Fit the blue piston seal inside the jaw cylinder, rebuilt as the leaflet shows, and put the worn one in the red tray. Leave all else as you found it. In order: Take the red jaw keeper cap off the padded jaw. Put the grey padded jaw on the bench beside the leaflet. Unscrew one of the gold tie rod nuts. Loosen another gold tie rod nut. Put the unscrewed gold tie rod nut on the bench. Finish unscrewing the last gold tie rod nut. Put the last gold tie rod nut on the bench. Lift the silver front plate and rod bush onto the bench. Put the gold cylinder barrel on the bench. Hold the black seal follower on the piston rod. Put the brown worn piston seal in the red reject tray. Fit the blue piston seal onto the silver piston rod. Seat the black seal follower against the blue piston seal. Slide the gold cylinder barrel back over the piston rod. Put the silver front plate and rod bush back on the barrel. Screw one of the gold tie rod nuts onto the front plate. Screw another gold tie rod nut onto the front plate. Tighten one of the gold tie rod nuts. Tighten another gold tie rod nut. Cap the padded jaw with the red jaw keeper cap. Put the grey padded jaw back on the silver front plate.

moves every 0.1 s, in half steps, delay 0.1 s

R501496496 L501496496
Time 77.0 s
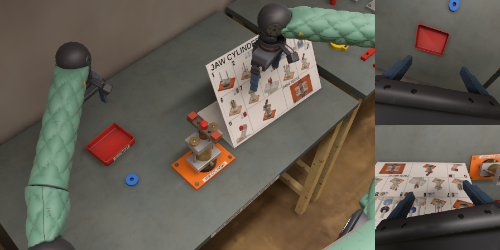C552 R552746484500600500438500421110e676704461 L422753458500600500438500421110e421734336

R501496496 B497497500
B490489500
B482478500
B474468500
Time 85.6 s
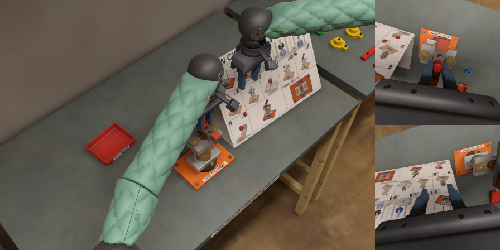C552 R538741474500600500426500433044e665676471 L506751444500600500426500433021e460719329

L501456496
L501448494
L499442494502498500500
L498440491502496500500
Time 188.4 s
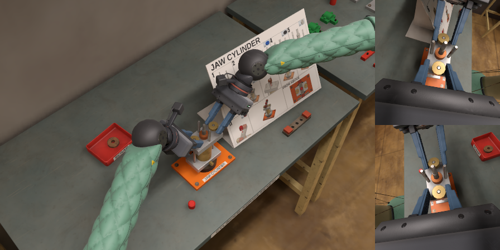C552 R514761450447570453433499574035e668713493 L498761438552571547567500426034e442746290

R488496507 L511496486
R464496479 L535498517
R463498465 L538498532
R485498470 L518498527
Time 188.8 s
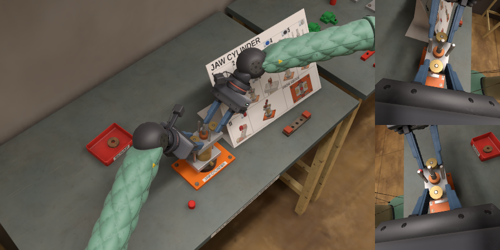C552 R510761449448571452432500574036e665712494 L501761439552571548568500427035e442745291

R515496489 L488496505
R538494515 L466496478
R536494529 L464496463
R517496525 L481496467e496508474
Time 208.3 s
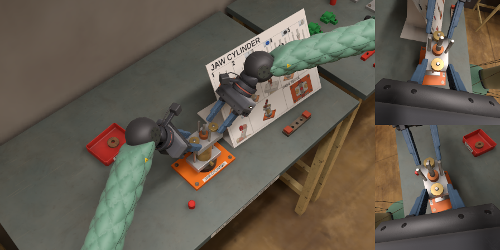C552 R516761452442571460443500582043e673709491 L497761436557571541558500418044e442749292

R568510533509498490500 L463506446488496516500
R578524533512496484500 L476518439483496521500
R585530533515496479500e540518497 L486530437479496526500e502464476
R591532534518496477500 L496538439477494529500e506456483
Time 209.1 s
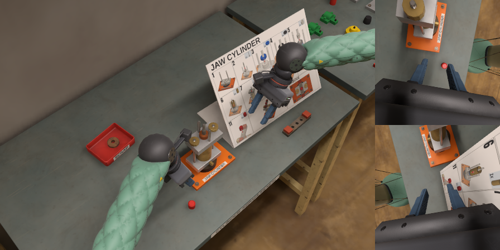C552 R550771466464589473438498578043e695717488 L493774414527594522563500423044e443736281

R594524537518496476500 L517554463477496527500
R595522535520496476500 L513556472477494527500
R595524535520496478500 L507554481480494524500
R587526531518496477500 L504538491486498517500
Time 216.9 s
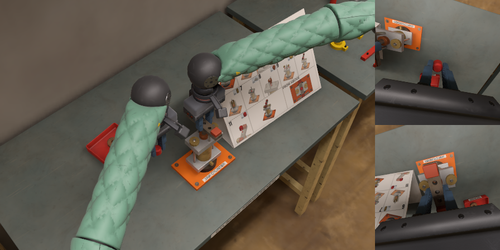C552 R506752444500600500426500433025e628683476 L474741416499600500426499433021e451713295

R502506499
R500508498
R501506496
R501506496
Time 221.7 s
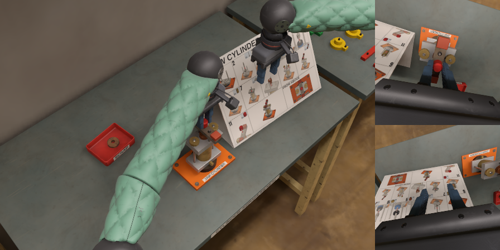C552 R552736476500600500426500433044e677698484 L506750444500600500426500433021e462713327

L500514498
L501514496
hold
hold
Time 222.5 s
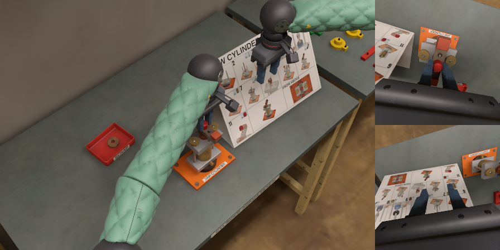C552 R552736476500600500426500433044e677698485 L506752444500600500426500433021e461714327

hold
L501496496
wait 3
L501496496500500500523
hold
hold
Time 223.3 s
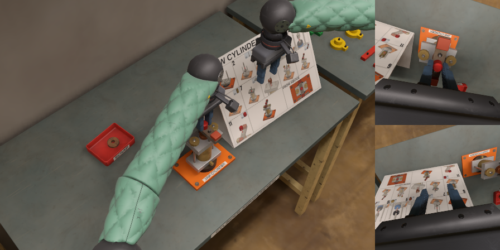C552 R552736476500600500426500433044e677698484 L506752444499600500426500433021e461714327

hold
hold
hold
L500494498
L500482498
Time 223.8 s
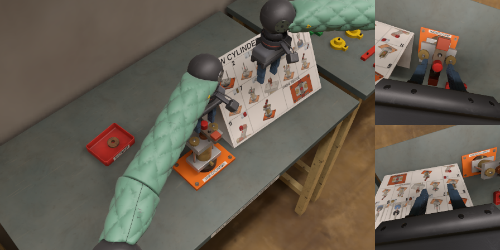C552 R552736476500600500426500433044e677698484 L506752444500600500426500433044e461713327

L501466496
L498446491
L492434484
L480444471
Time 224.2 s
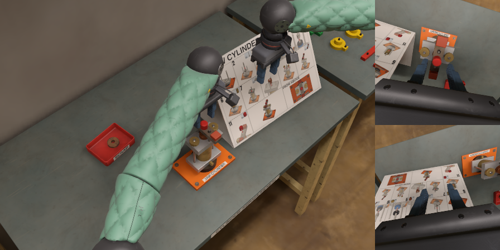C552 R552736476500600500426500433044e677698484 L505742443499600500426500433044e463710326

L467464455
L453478437e479502450
L440482422e473506432
L436484413e471512425
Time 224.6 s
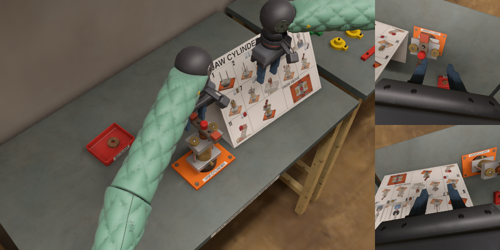C552 R552736476500600500426500433044e677698484 L497737433499600500426500433044e460708317

L436486413e471518425
L440486416e475516430
L444488423e487498427
L457490440e500480440
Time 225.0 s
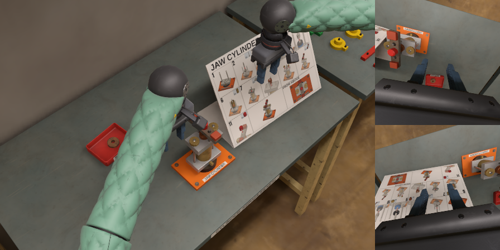C552 R552736475500600500426500433044e677698485 L483734415500600501426500433044e453710299

L471490458e501486463
L487494478e498500489
hold
hold
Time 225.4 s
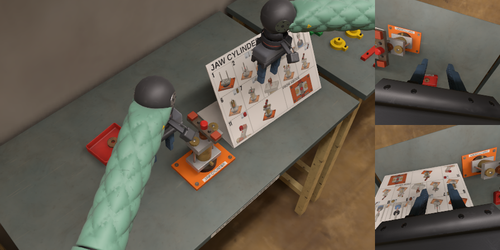C552 R552736475500600500425500433044e677698485 L478733408500600500426500433044e453707288

hold
hold
hold
hold
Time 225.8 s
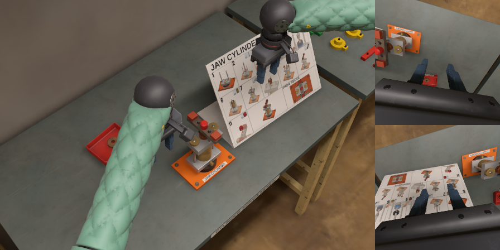C552 R552736475500600500426500433044e677698485 L478733408499600500426500433044e453707288

hold
hold
hold
hold
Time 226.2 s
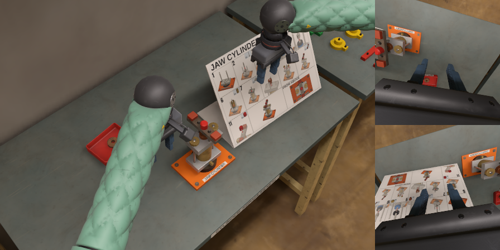C552 R552736476500600500426500433044e677698485 L478733409499600500426500433044e453707288

hold
hold
hold
hold
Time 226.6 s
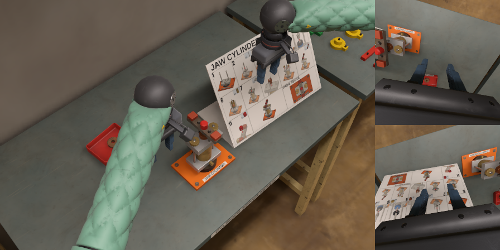C552 R552736475500600500426500433044e677698485 L478733409499600500426500433044e453707288

done
